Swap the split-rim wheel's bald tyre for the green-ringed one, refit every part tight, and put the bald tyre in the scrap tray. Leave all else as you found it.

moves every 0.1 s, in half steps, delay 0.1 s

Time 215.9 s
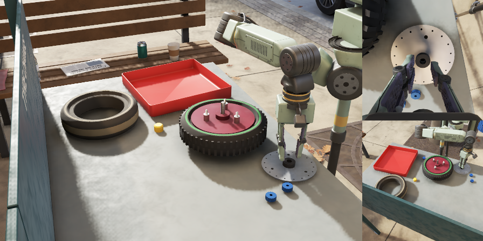C529 R563649481500600499600500494030e534600566

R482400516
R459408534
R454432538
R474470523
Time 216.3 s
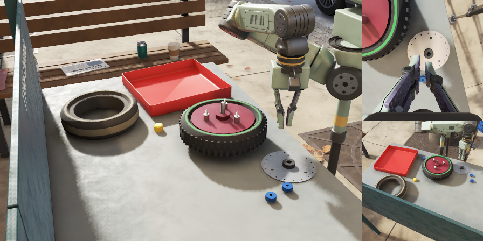C529 R558629485500600499600500494004e538593570

hold
hold
R505512497500500500540
R510528494500500500540
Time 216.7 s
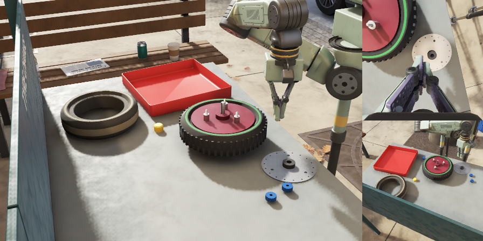C529 R556627487500600500600500494000e539593572

R518554486502500500540
R525576479502500500538
R530584478
R527578482498498500500
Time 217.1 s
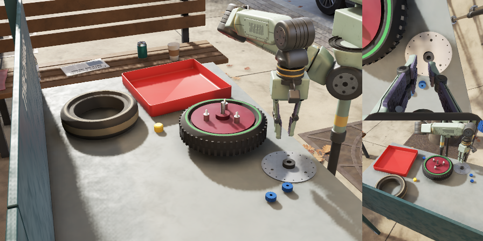C529 R560640484500600501600500494024e537595570

R520558486
R512534491
R507516496
hold
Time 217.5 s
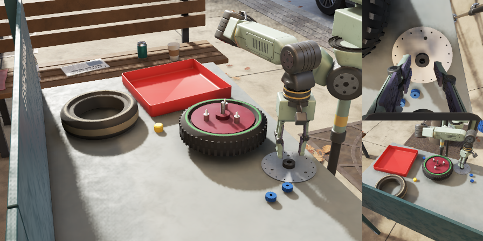C529 R564651481500600500600500495042e535599566

hold
hold
R498510500
R497520497500502500500
R499530498
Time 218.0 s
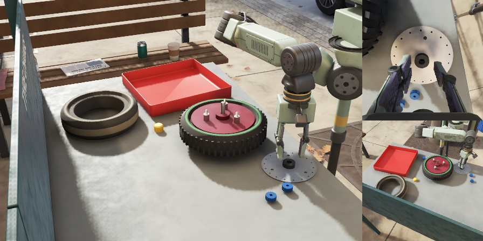C529 R564652481500600500600500495042e535599566

R500532500
R500526502
R500516500
hold
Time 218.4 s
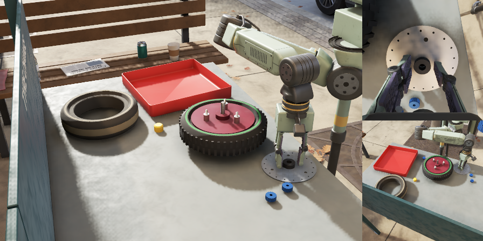C529 R564658481500600500600500494042e534602566

R500502500
hold
R500500500
R500500500500500500460
R500500500500500500460
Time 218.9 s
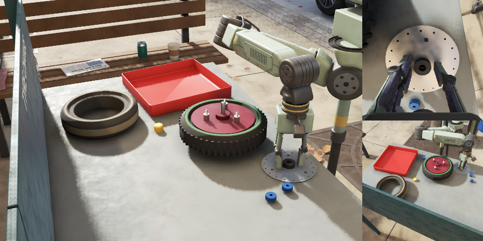C529 R564659481500600500600500494042e534602566

R500500500500500500460
R500500500500500500463
hold
hold
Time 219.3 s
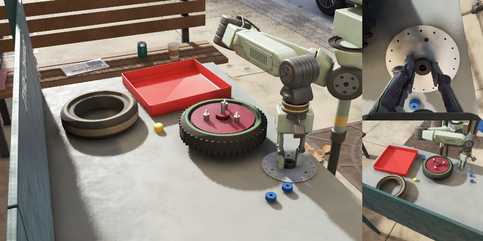C529 R564659481500600500600500494029e534602566

hold
hold
R500498500
R500486500
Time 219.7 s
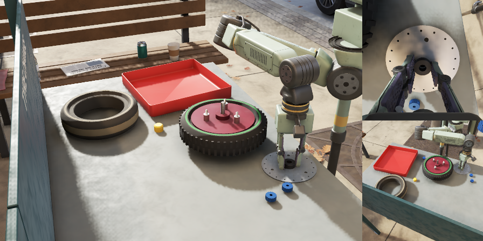C529 R564659481500600500600500494029e534602566

R500466500
R500436500
R500412500
R492400506
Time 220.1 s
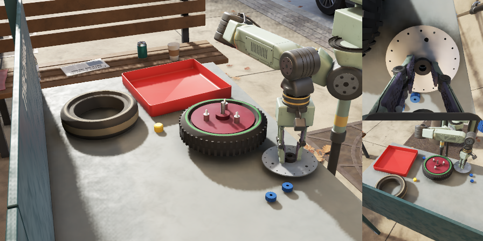C529 R564652481500600500600500494029e535599566

R480400516
R457402533
R437416551e515500543
R420444567
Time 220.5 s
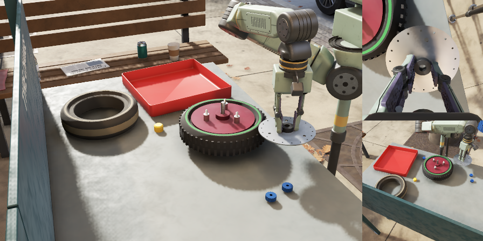C529 R559631484500600500600500494029e539592570

R410474575502502500500e523514569
R406494576e532506571
R406500576502502500500e539498569
R416500570e538494556
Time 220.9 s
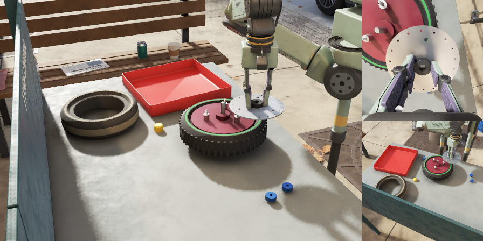C529 R541623500500600500600500493029e543595584

R426500561e527500541
R446504545e514508526
R465508527e512500517
R485506511e510492509
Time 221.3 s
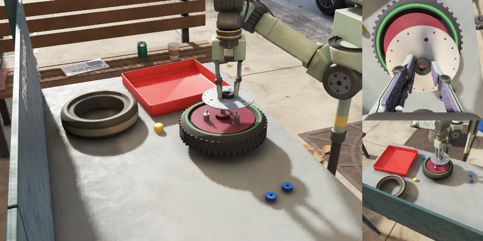C529 R525623513501600500600499493029e549596593

R495500503e505494503
Re501498502
hold
R500500500
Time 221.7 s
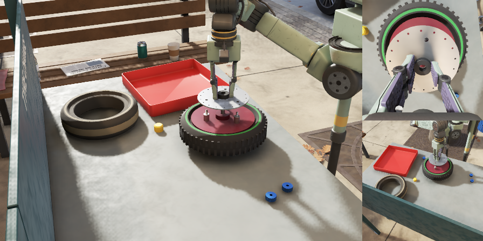C529 R523624514500600500600500493029e550595594

R500504500
R500510500
R500520500
R500528500
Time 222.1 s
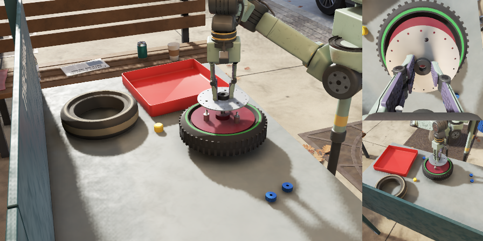C529 R523625514500600500600500493029e550595594

R500532500
R500532500
R500524500
R502514500
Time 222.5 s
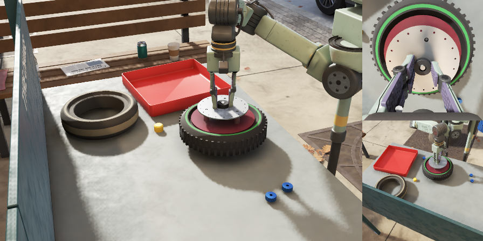C529 R523632514500600500600500493029e550599596

hold
hold
R500500500
hold
R500502500500500500513
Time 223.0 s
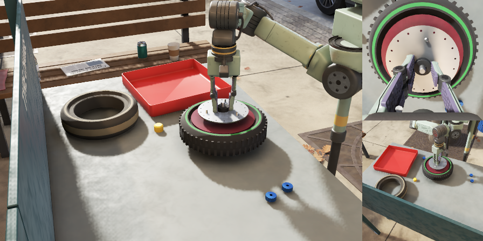C529 R523634514500600500600500493029e550600596

hold
hold
hold
R500496500
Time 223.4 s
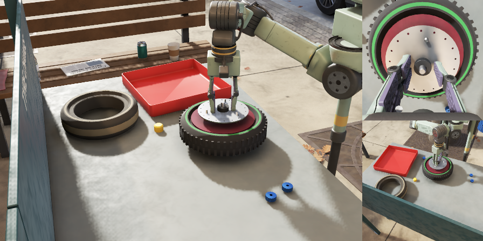C529 R523634514500600500600500493042e550600596

R500482500
R500464502500498500500
R504448517500486500500
R507440539500468500500e528476519
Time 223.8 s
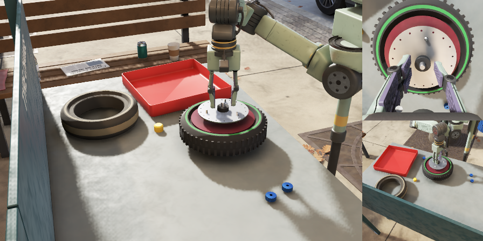C529 R523629515500600500600500494042e550598596

R515458574500440500500e556480550
R521486602500418500491e573502575
R524510617500404500500e575530583
R524524623500398498500e581542583
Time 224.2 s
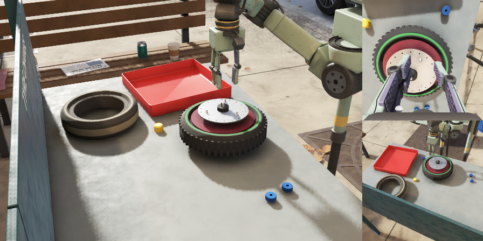C529 R527622532499600500591501541041e560595605

R525552619502400499500e602532580
R524582608502408499500e619520571
R518598580500430500500e607508550
R512598552500456500500e579510533
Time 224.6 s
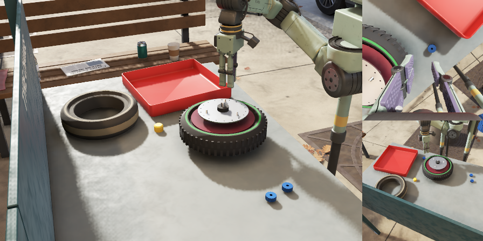C529 R531633554500600500549500587033e582603622

R506578526502478500500e537516517
R500550508502492500500e508518508
R498524500
hold
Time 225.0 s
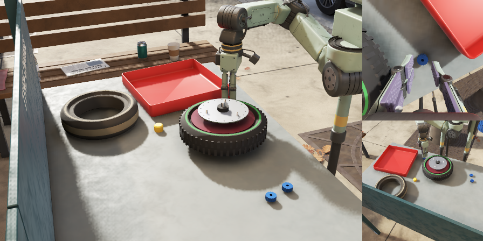C529 R533650561500600500530500595033e592606627

R500500500500500500500
hold
R500500500
R500508500
R500516500
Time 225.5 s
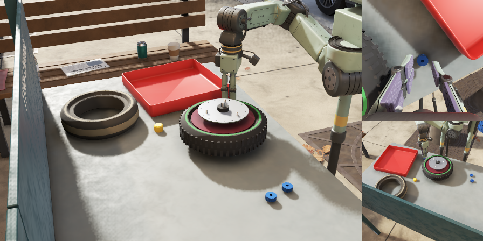C529 R533651561500600500530500595033e592606627

R500524500
R502530500
R500526500
R500516500
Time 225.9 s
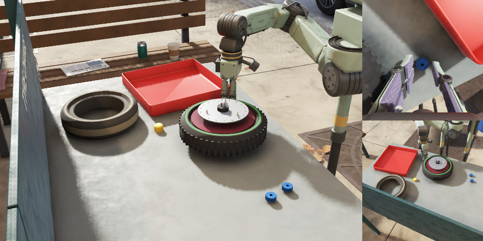C529 R533656561500600500530500595033e592609628

R500506500
R500502500
hold
hold
R500500500500500500467
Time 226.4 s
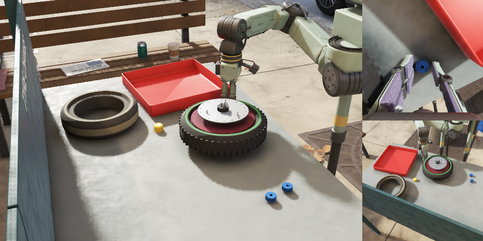C529 R533658561500600500530500595033e592610628

hold
hold
hold
hold
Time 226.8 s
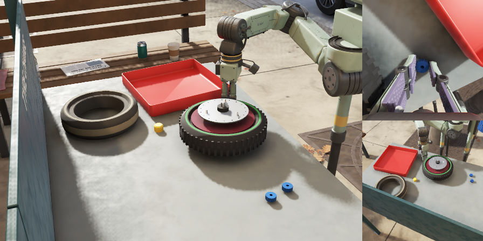C529 R533658561500600500530500595023e592610628

hold
hold
hold
R500498500
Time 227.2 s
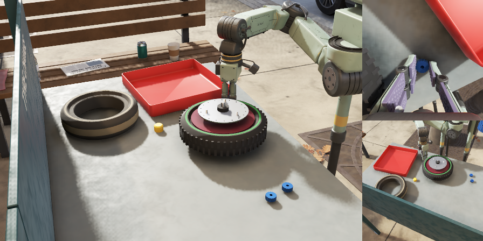C529 R533658561500600500530500595023e592610628

R500488500
R500472500
R500448498500496500500
R498422491500490500500
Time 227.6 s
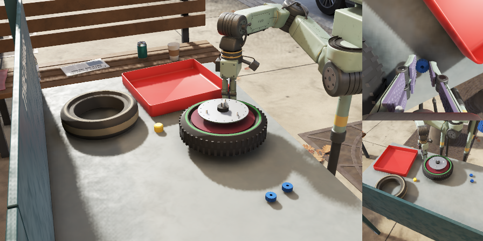C529 R533654561500600500530500596023e592609628

R494408474500472498500
R490406455500452498500e450460470
R487416435500428500500e432464459
R483430422500410500500e432454449
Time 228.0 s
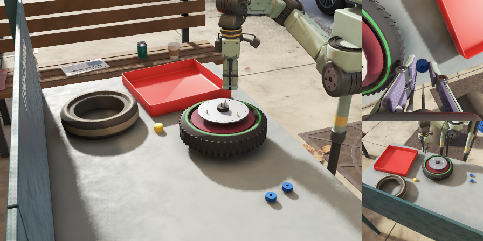C529 R531634554500600500503500600023e586601623

R479458413500402500500e424472447
R479482413500402500500e412502446
R482498418498408500500e413520449
R484502428498420500500e425522451
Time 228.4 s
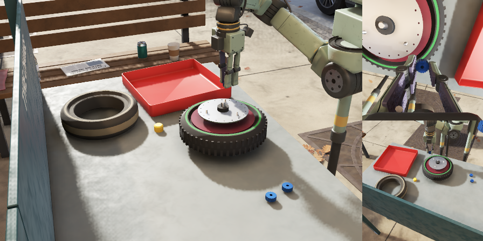C529 R527626536500600500438500578023e569596612

R490504448500440500500e447518463
R493506470500464502500
R497506487500482502500
hold
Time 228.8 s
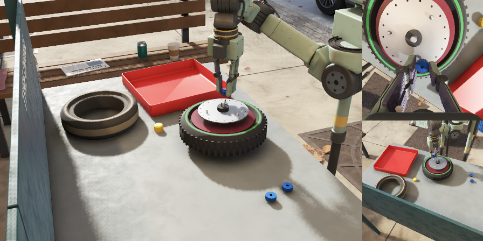C529 R526627527500600500414500550023e557600604

hold
R500502500
R500506500
R500514500
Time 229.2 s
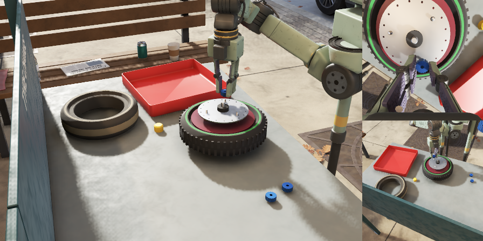C529 R525628526500600500412500548023e556600604

R500518500
R500516500
R500512500
hold
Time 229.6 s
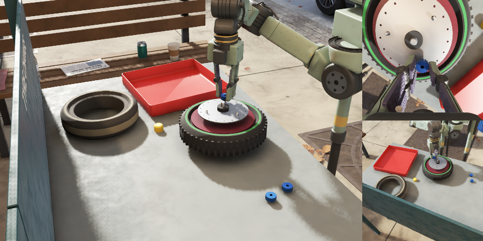C529 R525631526500600500412500548023e556602605

R500504500
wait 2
R500504500500550500500
R500504500500600500500e534448506
R500504500500622500500
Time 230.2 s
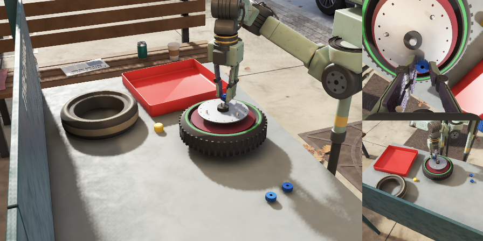C529 R525631526500600500419500559023e557601605

R500504500500622500500
R500504500500622500500e525464498
R498504500500622500500e511484498
R498504500500624500500e502498500
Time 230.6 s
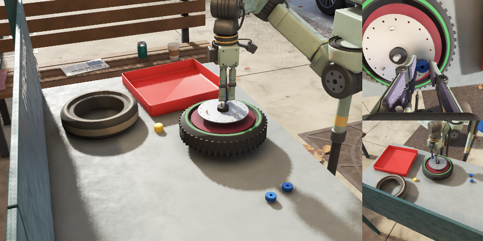C529 R526631526500600500495500600023e565590605

R498502500500624500500e502496500
R498502500500624500500e502498500
R498502500500622500500e498506501
R498502500500624500500e498504500
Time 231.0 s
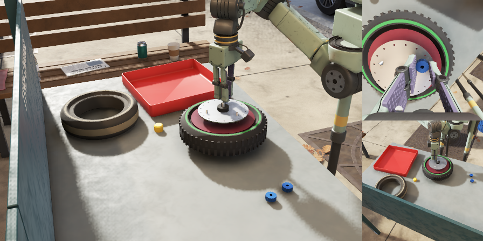C529 R526631526500600500575500566023e565588605

R498502501500622500500e500500500
R498502501500624500500e502496500
R498502501500624500500e500500500
R498502501500622500500e496506499
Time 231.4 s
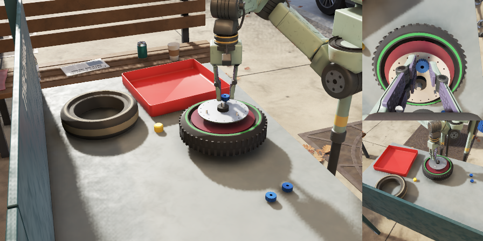C529 R526631526500600500598500482023e565589605

R498502501500622500500e500500500
R500500502500624500500e502498500
R500500502500624498500e498502500
R500500502500624498500e494508501
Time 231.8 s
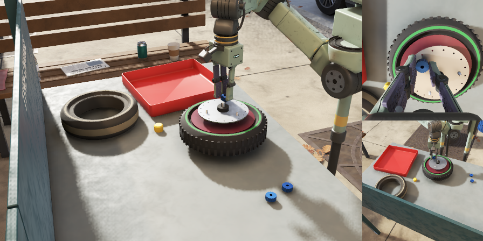C529 R526631526500600500558500419023e565588605

R500500502500622500500e498504501
R500500502500620500500e500502500
R500500502500624500500e504496499
R500500502500620500500e502498500
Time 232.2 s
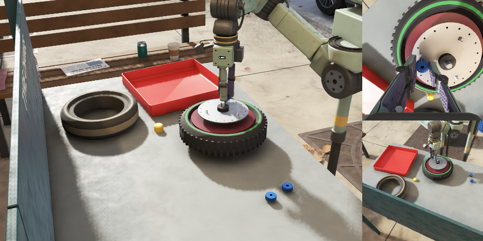C529 R525631526500600500460500408023e565589605

R501500502500620500500e496504499
R502500500500620500500e504492499
R500500500500616500500e505490497
R500500500500574500500
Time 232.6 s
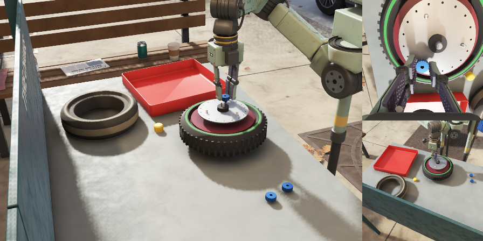C529 R525631526500600500404500473023e565589605

R500500500500528500500
hold
hold
R500500500500450500510e477532501
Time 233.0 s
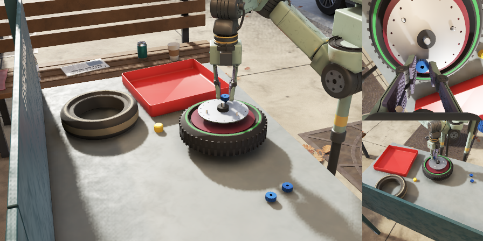C529 R525631526500600500400500505023e566587605

R500500498500400500508
R500500498500378500500
R500500500500380500500e476536498
R502500500500380500500e488516497
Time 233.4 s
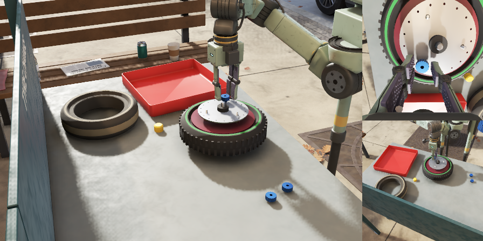C529 R525631526500600500414500449031e560596605

R500500500500378500500e494508499
R500500500500380500500e500500500
R500500500500376500500e504492499
R500500500500380500500e502496500
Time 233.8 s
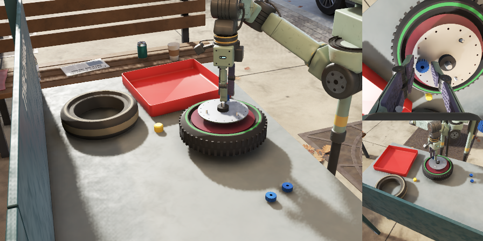C529 R526631526500600500486500401031e559599605

R500500500500380500500e496504499
R500500500500378500500e498502500
R500500500500378500500e502498500
R500500500500376500500e504494501
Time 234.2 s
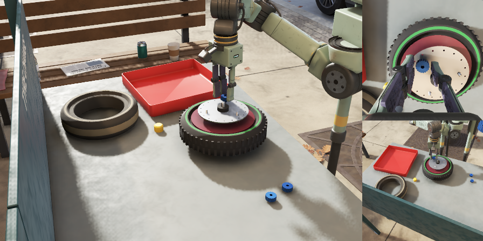C529 R526631526500600500567500426031e558598605

R500500500500380500500e498502500
R500500500500378500500e501500502
R500500500500376500500e502498500
R500500500500378500500e498506501
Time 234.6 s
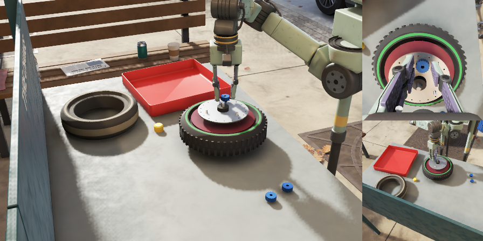C529 R526631526500600500600500496031e559598605

R500500500500380500500e498506501
R500500500500376500500e500500500
R500500500500378500500e506492501
R500500500500380500500e502498500
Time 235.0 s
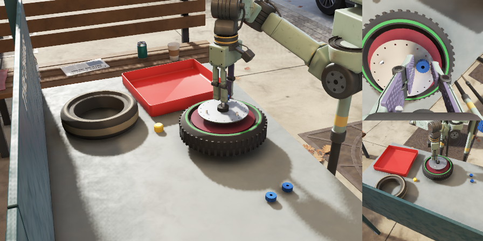C529 R526631526500600500556500583031e558599605

R500500500500380500500e498502500
R500500500500378500500e500500500
R500500500500392500486e498504500
R500500500500476500500
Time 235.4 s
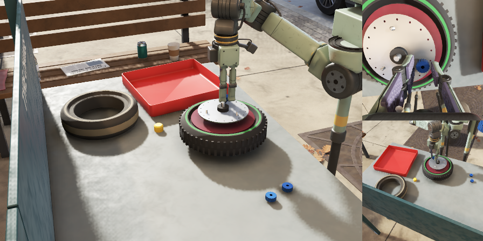C529 R526631526500600500471500596031e559598605

R500500500500568500500e527458500
R500500500500612500500
R502500499500620500500e529454499
R500500498500622500500e513480499
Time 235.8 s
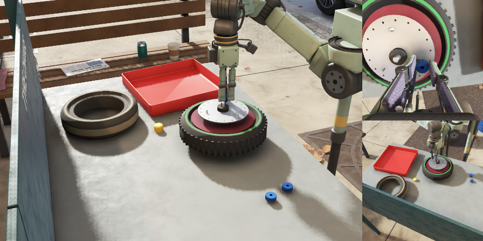C529 R525631526500600500496500600023e563592605

R500500498500620500492e506492499
R500500498500622500500e502498500
R500500498500620500500e496506501
R500500498500620500500e498504501
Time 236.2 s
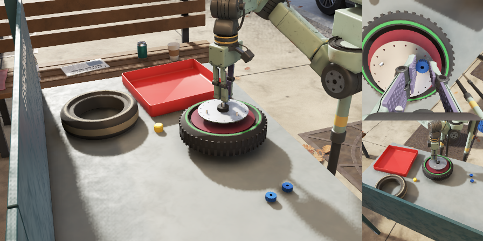C529 R526631526500600500576500565023e565588605

R500500498500620500500e500500500
R499500498500622500500e502498500
R498500500500620500500e500500500
R498500500500622500500e496506501
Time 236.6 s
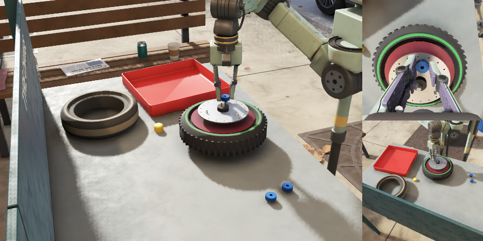C529 R526631526500600500598500482023e565589605

R498500500500622500500e500500500
R498500500500622500500e502498500
R498500500500624500500e500500500
R498500500500620500500e498502501
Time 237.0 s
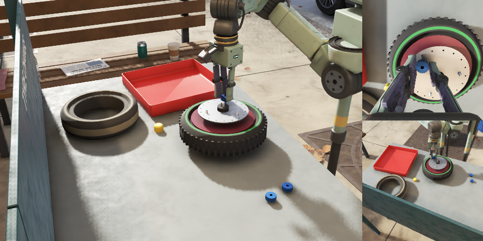C529 R526632526500600500547500412023e565588605

R498500500500622500500e496506501
R500500500500620500500e496508501
R500500502500620500500e502500500
R500500502502622500500e502498500
